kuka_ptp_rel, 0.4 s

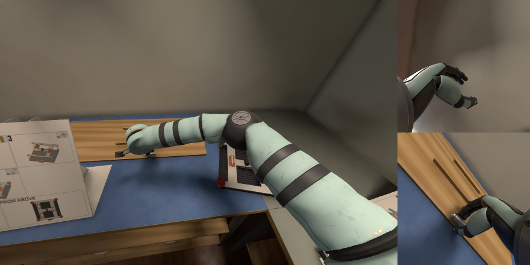R joints 106 15 -95 70 83 -77 110, 594 93 23, -1 -1 -100, 100 1 -1, 24, tips 13 21 105, 20 58 105, 6 57 105. L joints 120 105 -80 119 54 -68 94, 566 390 451, 79 22 -57, -55 -16 -82, 43, tips 13 -11 104, 20 -67 106, 5 -67 105. Torso joints 182. Base. Head -12 30. Camera 190 -17 484, 73 -18 -66, -20 -98 4

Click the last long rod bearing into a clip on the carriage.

R: PTP_REL {A1 -0.08, A2 -0.04, A3 -0.01, A4 -0.11, A5 -0.06, A6 0.08, A7 -0.08}
R: GRIP(13.7)
R: SET_thumb({thumb_x -0.1, thumb_y 5.9, thumb_z -0.1})
R: SET_index({index_x 0.2, index_y -5.2, index_z 0.1})
R: SET_middle({middle_x 0.0, middle_y -5.0, middle_z 0.0})
L: GRIP(42.9)
